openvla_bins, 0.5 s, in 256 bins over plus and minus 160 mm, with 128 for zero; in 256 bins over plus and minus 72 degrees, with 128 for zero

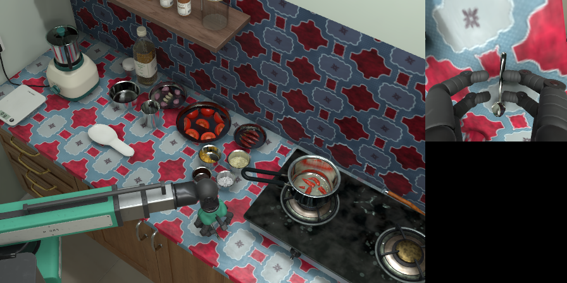R 10 289 1907, 12 57 82, -84 50 -23, 18, tips 19 -17 131, 18 17 131, -18 17 131, -18 -17 131. Camera 2481, 0 -63 -78

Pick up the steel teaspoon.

127 134 124 128 122 142 36 128 128 128 128 128 128 128 128 128 128 128 128
